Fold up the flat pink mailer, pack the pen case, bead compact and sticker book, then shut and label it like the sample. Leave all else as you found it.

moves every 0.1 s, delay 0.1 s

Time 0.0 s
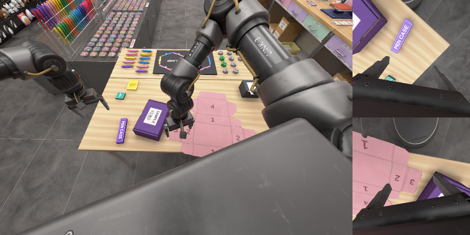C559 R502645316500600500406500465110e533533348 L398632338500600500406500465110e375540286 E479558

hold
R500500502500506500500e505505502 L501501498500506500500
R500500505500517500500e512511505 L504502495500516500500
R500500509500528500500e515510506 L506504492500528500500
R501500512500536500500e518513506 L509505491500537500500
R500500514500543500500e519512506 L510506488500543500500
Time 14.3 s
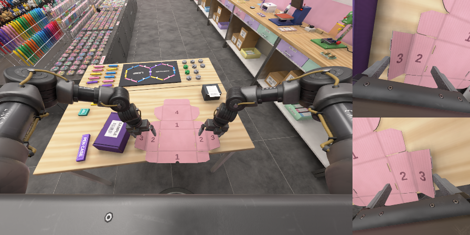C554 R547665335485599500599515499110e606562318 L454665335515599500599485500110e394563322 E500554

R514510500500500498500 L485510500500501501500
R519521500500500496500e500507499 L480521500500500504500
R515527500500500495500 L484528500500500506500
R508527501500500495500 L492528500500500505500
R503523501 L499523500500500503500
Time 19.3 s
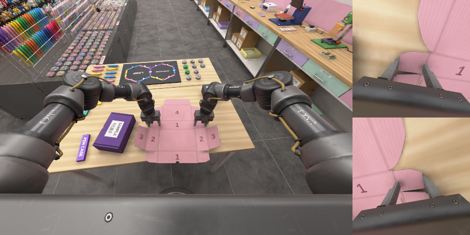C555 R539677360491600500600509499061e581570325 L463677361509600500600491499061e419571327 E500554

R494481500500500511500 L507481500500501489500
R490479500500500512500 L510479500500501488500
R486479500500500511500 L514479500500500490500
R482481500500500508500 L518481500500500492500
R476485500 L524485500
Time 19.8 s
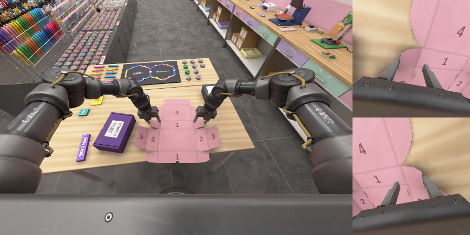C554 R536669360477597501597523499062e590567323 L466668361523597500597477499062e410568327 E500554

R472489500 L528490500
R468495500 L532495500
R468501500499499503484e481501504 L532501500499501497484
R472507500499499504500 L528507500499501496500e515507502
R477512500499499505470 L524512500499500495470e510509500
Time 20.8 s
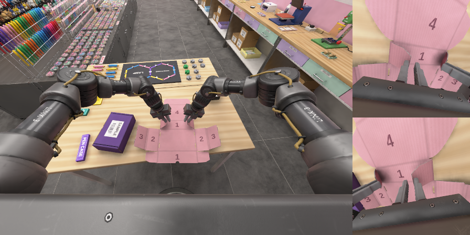C555 R515666360466594500594534499016e580569325 L487666360534594499594466499016e420569328 E500554

R491516500500500507500 L509516500500500493500
R493514501500500505500 L507514501500500495500
R496510500500500501507 L504511500500500499507
R501497500498500495500 L499498500498500505500
R507484500496499489518 L493484500496501510518
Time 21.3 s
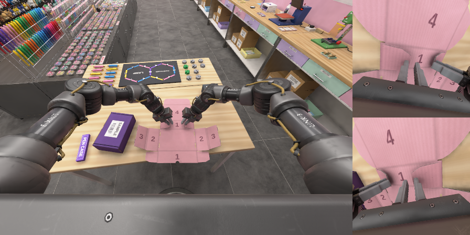C555 R511674360459591500591541499021e577576324 L491674360541591499591459499017e423576327 E500554

R514472502494499486500 L486472502494501514500
R520468503494499485500 L480468503493501515500
R528467507494499485500 L472467507493501515500
R533475509493498485500 L467474508494502514500
R530495507493498485500 L470495507494502515500
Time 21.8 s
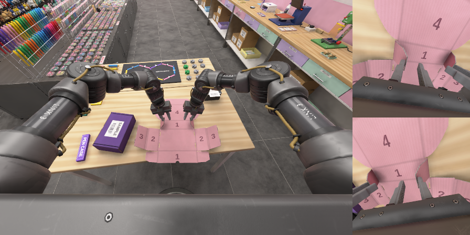C555 R519661362479597491598521498034e570563328 L483661362521597490598479500034e430564330 E500554

R522516504494499486500 L477517504493502514500
R512526500495499490500 L488526500495501511500
R505523498497499494500 L496523498498501506500
R501514497 L500514497
L500505498500500501500
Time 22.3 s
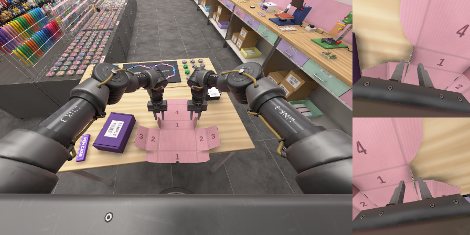C555 R529666363498598480600501499034e554567326 L473666364501598481600499499034e446567328 E500554

hold
R500500500500500500466 L500500500500500501466
hold
hold
hold
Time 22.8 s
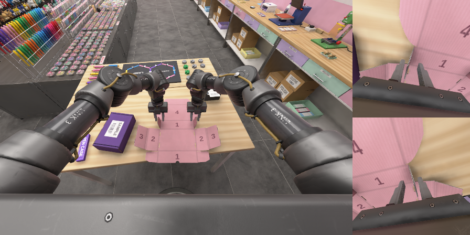C555 R529667363499598481600500499034e553568327 L473667364499598481600500499034e448568328 E500554

hold
hold
hold
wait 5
R500501500 L500501500
R500502500501499499500 L500502499501499500500
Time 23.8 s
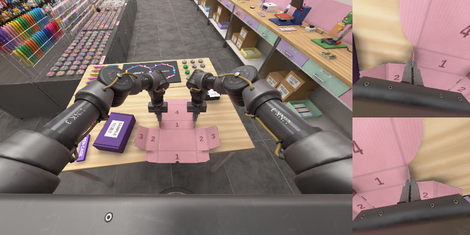C555 R529667363499598481600500499002e553568327 L473667364499598481600500499002e448568328 E500554

R501502498505499499500 L500501497505499500500
R501500496510500500500 L500500495509500500500
R501499494515500500500 L500499493514500500500
R501498492518500500500 L500498491517500500500
R501498490520500500500 L500498490520500500500
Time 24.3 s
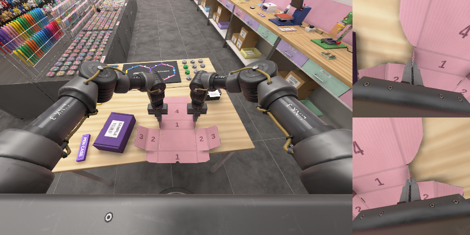C554 R529666361501600499600499499002e567563328 L473666362499600500600501500002e432564330 E500554

R501498489521500501500 L500498489520501500500e471493499
R501499489521499501500e522496498 L500499489520500500500e481496499
R501501489521499500500 L500500489520500500500e488500499
R501502489521500500500 L500501488520500500500
R501503488520500500500 L500503488520500500500
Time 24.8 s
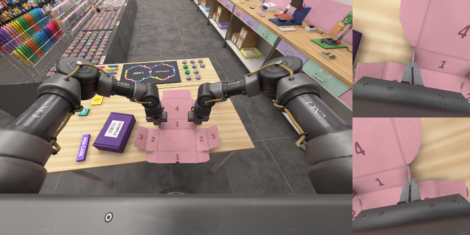C554 R529664356500593537600500499002e578561327 L473664356500593537600500500002e424562330 E500554

R500505488519500500500 L499504488519500500500
R501506488519500500500 L500505488519500500500
R501507488517500500500e493526496 L499506488517500501500
R500508489515500500500e497533493 L500507489515501501500e513528495
R500508489508500500500e500528493 L500508490508501500500e504526493
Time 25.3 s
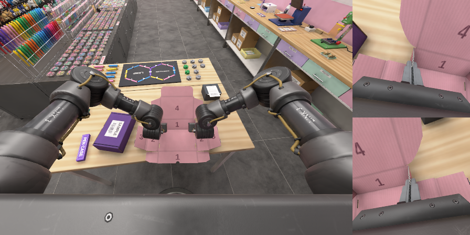C554 R529664351500576565600500499002e577569326 L473664351500576565600500500002e428569329 E500554

R500509490 L501509490502500500500e499521495
R500510490 L500509490e499514496
R500510491496500499500 L500510491495500500500
R501507497489500499500 L500507497488500500500
R501503504481500499500 L500503504481500500500
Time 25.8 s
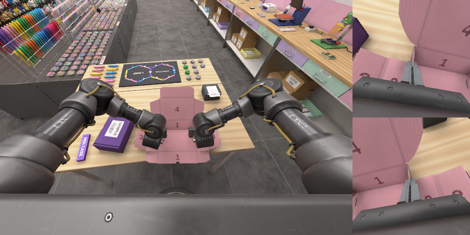C554 R529665348501572570600500499003e576578325 L473665348500572569600500499003e429578328 E500554

R501500510477500500500 L500499510478500500500
R501499512478500500500 L500498512479500500500
R501499512480500500500e505482502 L500498512480500500500
R501499512481500500500e500485502 L500498512481500499500
R500499511483500500500 L500499511483500499500
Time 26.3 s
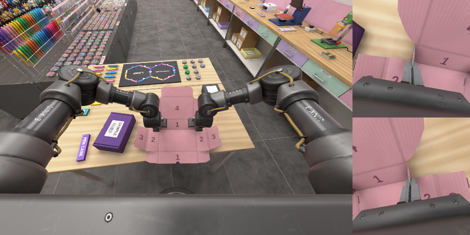C554 R529664352500592539600500499003e581567326 L473664352500592539600501499002e421567329 E500554

R500499509486500500512 L500499509486500500512
R500499505491500500500 L500499505492499500500
L500499501497499500500
hold
R500498497501500500516 L500498498500500500516
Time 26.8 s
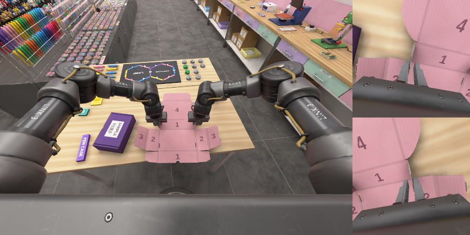C555 R529664354500598522600500499014e579564326 L473664354500598522600500499014e421565329 E500554

R500491490499500500500 L499491491499500499500
R501483481497500501519 L499483481497500499519
R503479470495500501500 L497478469496500499500e488484500
R506480461495499501516 L495480460495500499516e487484500
R509486454495500501500 L492487454495500499500
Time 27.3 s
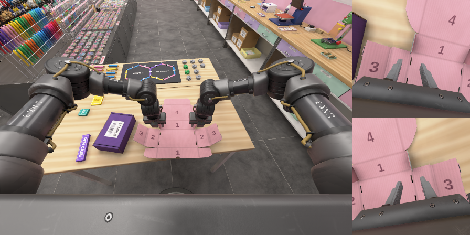C555 R530657345499598518600501499053e583560326 L472657345502598518600498499053e418561329 E500554

R512495450495500501500e516498496 L489495450495500499500
R514502449495500501500e516501496 L488502450495500499500
R514510449495500501500 L486510449495501499500
R515518452495500502500 L485519451495501499500
R515525459495500502500 L485524458495500498500
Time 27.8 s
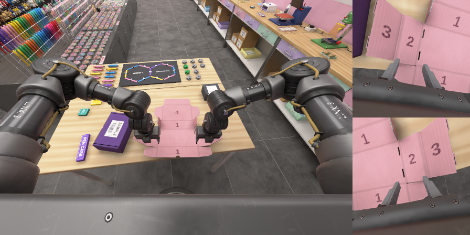C555 R536657320496599510600504499060e591559324 L466657320504599510600496499060e411560328 E500554

R513534472495499501500 L488533472495500498500
R509539485495499501500 L491539485495500499500
R505538494495500501500 L495538494495500499500
R502531497496500501500 L498531497495500498500
R500520499498500501500e501512496 L500520499
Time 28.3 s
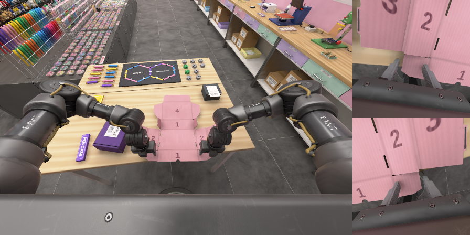C555 R541674309494600501600506499060e598575318 L461674309506600501600494499060e404576323 E500554

R500511499 L500511499
R500504500 L500504499
hold
hold
hold
R497499499 L504500499
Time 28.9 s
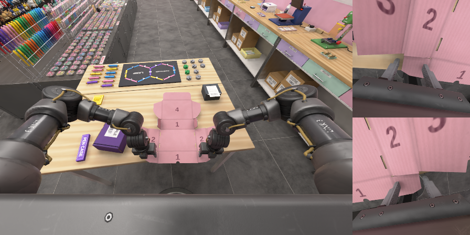C555 R541679309493600500600507500060e598578317 L461678309507600500600493499060e403580321 E500554

R495499498 L507500497
R495500498500499500500 L507500497
R496500499 L505499499
R497496500500500501500 L503496500
R498492500500500503500 L503492500500500498500e497494501
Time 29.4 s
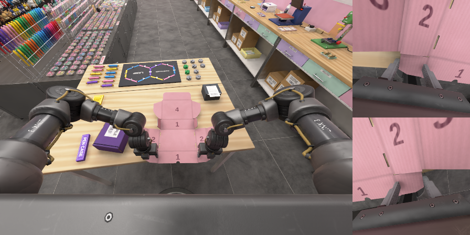C555 R539679308493600500600507500061e596579318 L463678308507600500600493499060e405581322 E500554

R497488500500500506500 L503488500500500494500e486491498
R496484500500500509500 L504484500500500491500
R493481500500500511500 L506481500500499489500
R491479500500500512500 L509480500500500488500
R487480500499500510500 L514480500500500489500
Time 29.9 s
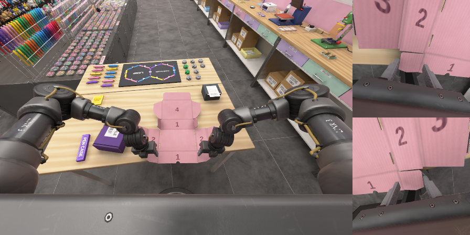C555 R538671308481598500598519500062e607575314 L464671308518598500598482500061e395576319 E500554

R482482500499500508500 L518481500500500492500
R477485500500500505500 L524484500500500495500
R472489500 L528490500
R469494500 L531494501
R467499500499500503484e474503511 L532500501500500497484
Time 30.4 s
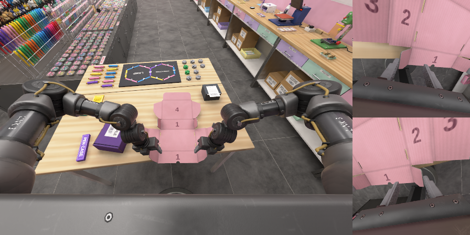C554 R531663309475597501597525500062e605572317 L471663309525597500597475500062e398573322 E500554

R471506500499500504500e480509506 L529506501500500496500
R475511500499499505470e489513502 L525511501499500495470
R481516501499499506500 L519516501499500494500
R485518500499500507475 L516518501499500493475
R488517500500501507500 L512517500500500492500
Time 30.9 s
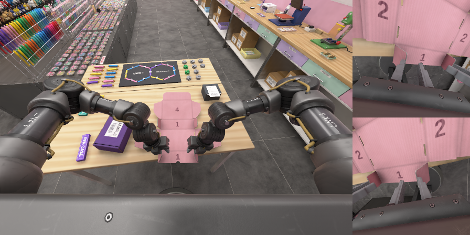C554 R518663309471596500596529501030e594573321 L484662309528596500596472500029e408575325 E500554

R488514499500500508500 L511515499501500492500
R490515499500500508500 L509515498501500492500e489517490
R491516499500500508500 L509515500500500493500e491517490
R493514500 L507514501500500495500e495515492
R496510500501500501507 L505510500501500499507
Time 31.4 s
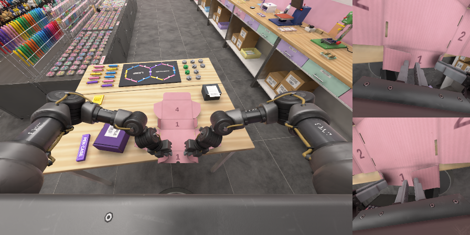C554 R513671308459591500591541500016e599584316 L490671308540591500591460500016e404585320 E500554

R501497499505501495500 L499498499505499505500
R507484498509502489513 L492483498509498511518
R514472497511503486500 L486472497511498514500
R521467495512503486500 L480467494512497515500
R529468490513502486500e454459522 L472468489512497515500e553457521
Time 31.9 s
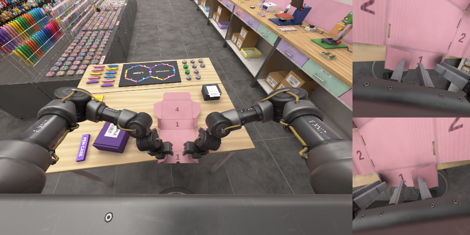C555 R514667307470595510595530501034e592580319 L488667307531595510595469498034e412581324 E500554

R533476486513502485500e434456522 L468475486512497515500e572450518
R530497491512503485500e420471514 L470497490512497515500e585462508
R522517498512503485500e415492503 L476517498512498515500e585489498
R513526505509502489500e437506497 L487526505509498511500e554512492
R505523508505501493500e467509496 L495523507505499507500
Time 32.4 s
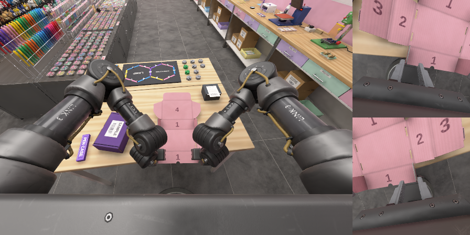C554 R528662303494595531600506501034e560566328 L474661303506595531600494499034e446564329 E500554

R502514506 L498515505
R501505502501500499500
hold
R500500499500500500466 L500499499500500501466
L499500500
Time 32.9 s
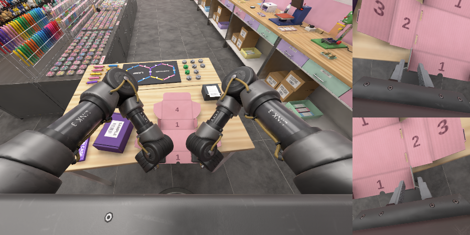C555 R529668305500593536600500500034e552569327 L473668305500593536600500499034e452569327 E500554

hold
hold
hold
hold
hold
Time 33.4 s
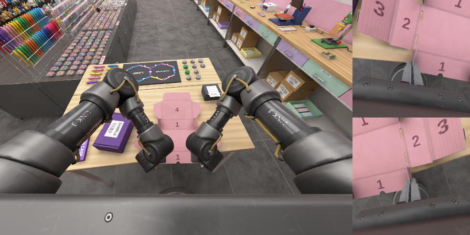C555 R529668305500593536600500500002e553569326 L473668305500593535600500499002e452569327 E500554

hold
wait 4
R501501499 L500500499
L501501499499499500500
R501500501495500499500 L500500501495499500500
R501498504490500499500 L500498503490499500500
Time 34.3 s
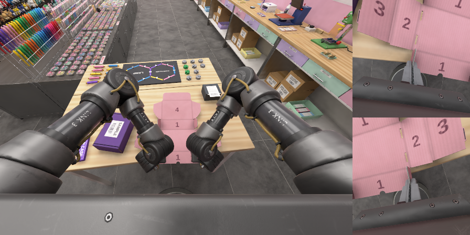C555 R529668305499594535600501500002e553569327 L473668305500594535600500500002e452569327 E500554

R501496507485500499500e551490503 L499496506485500500500
R501495509482500499500e554494500 L500495509482500500500
R501495510480500499500 L500495510479500500500
R501496511479500500500 L500496511478500500500
R500497511478500500500 L499497511478499500500
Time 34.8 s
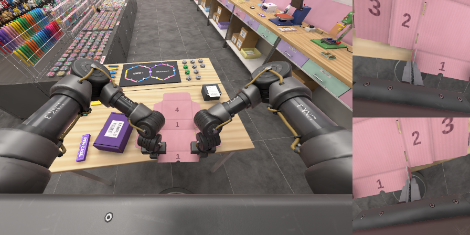C554 R529666309500600508600500501002e574565327 L473666308500600507600500500002e432563330 E500554

R500498512478500500500 L499498512478499499500
R500499512478500499500 L500499512479500499500
R501501513479500499500 L499501513479500500500
R501503513480500499500 L499503513480500500500
R501504513483500500500 L499505513483500500500
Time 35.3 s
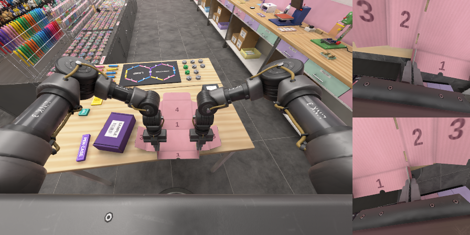C554 R530664314500595469600500501002e579562327 L473664314500595469600500500002e423561330 E500554

R500507514488500500500 L500507514488500500500
R500509516493500500500 L500509516492500500500
R500512518 L500513518
R500515519502500500500 L499516519503500500500
R500518519508500500500 L499518518509500500500
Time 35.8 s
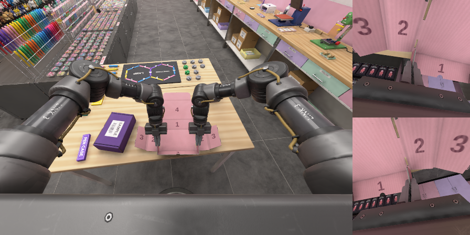C554 R529665322500588453600500500003e570565328 L473665322500588453600500500003e431565331 E500554

R500520517514500500500 L499520517514500501500
R500520515519500500500 L499520514518500501500e494502500
R500519513521500501500 L499519512521500500500e491501500
R500517510522500501500 L499517510522500500500
R500514509523500500500 L499514508522500500500
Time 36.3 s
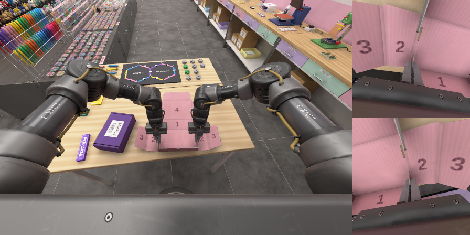C554 R529671328500597475600500501003e573566328 L473671328500597476600500500003e428564330 E500554

R500511507523500500500 L499511507522500501500
R501508505522501500500e505502499 L499509505522500501500
R501506504522501500500e500503499 L499507504522500500500e499509499
R501505504520500500500 L500506503520500500511e498517497
R501505503513500500500 L500505502513500500500e499516497
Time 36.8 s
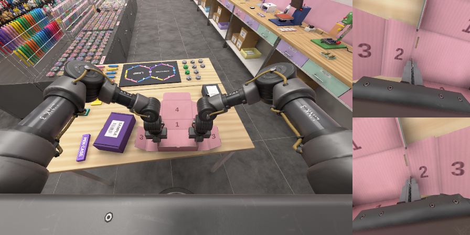C554 R529673331500599516600500500003e577566327 L473673331500599515600500501003e426566330 E500554

R501505502506500500500
L500504502
L501499502501501500512
L501490501
L500480501500498500513
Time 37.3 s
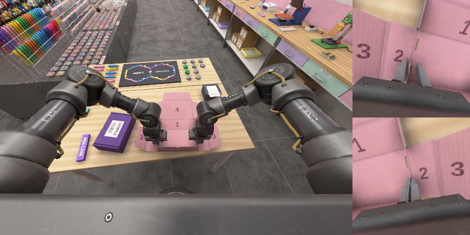C554 R529673331500598520600500500002e577566327 L473673331500598520600500500026e425567329 E500554

L499473503499489499500
L499470504498479498512
L498468507496467497500
L497469511495457496512
L495472517495452495500e492483500
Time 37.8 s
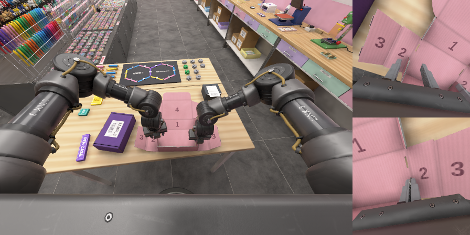C554 R529673331500598520600500500002e577566327 L472657334497599515590497542063e423558330 E500554

L495476522495451495503e493484500
L497484527495452495500e492493499
L499492530495453495500e497503500
L501502530495455496500
L503508528496459496500
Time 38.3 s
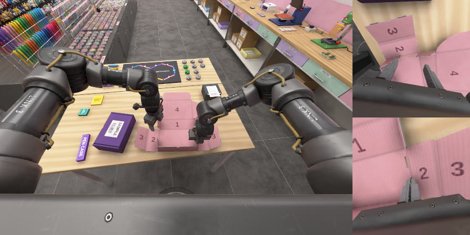C554 R529673331500598520600500500002e577566327 L471650346497600504535497594066e420554330 E500554

L504511523497473497500
L503510517499486498500
L502507510500495499500
hold
hold
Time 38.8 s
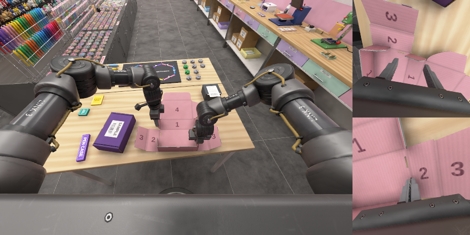C554 R529673331500598520600500500002e577566327 L472654355500600499500501600066e423560330 E500554

hold
hold
L501500501
hold
L501500501
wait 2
L499510501
